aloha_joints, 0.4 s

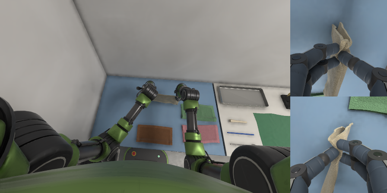R joints -3 -5 103 10 -51 164, 534 -185 940, 16 0 -99, -95 -26 -15, 0, tips 0 -8 145, 12 5 146, -12 7 146. L joints -30 3 94 -28 -56 -141, 534 18 939, 16 0 -99, 99 2 16, 0, tips 0 8 144, 12 -7 145, -12 -5 146. Torso joints 772. Base. Head 6 63. Camera 96 6 1758, 45 5 -89, 10 -99 0
[-0.531, 0.054, 1.648, -0.493, -0.985, -2.465, 0.00, 0.000, 0.008, 0.144, 0.012, -0.007, 0.145, -0.012, -0.005, 0.146, -0.051, -0.084, 1.804, 0.166, -0.882, 2.869, 0.00, 0.000, -0.008, 0.145, 0.012, 0.005, 0.146, -0.012, 0.007, 0.146, 0.772, 0.000, 0.000, 0.000, 0.101, 1.100]

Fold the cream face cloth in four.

[-0.656, -0.112, 1.632, -0.810, -0.815, -2.105, 0.00, 0.000, -0.019, 0.127, 0.012, 0.015, 0.133, -0.012, 0.018, 0.133, -0.063, -0.275, 1.791, 0.216, -0.555, 2.791, 0.00, 0.000, 0.023, 0.125, 0.012, -0.019, 0.133, -0.012, -0.017, 0.133, 0.772, 0.000, 0.000, 0.000, 0.103, 1.100]
